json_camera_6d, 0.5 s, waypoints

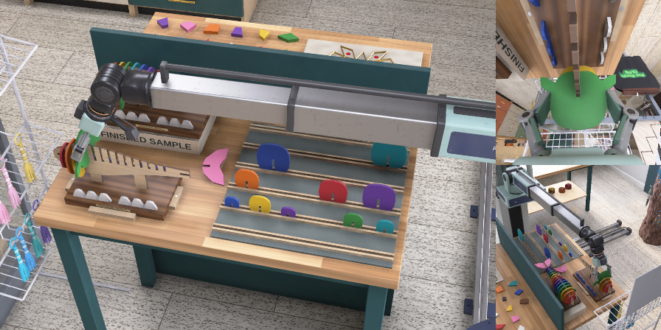R -396 -50 1841, -40 57 72, -25 69 -68, 87. Base. Camera 1384, -4 -71 -70
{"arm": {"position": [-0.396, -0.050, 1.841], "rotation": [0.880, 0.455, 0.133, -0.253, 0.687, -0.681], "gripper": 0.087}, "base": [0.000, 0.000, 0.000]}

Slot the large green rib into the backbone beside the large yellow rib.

{"arm": {"position": [-0.395, -0.036, 1.855], "rotation": [0.881, 0.455, 0.132, -0.253, 0.687, -0.681], "gripper": 0.077}, "base": [0.000, 0.000, 0.000]}
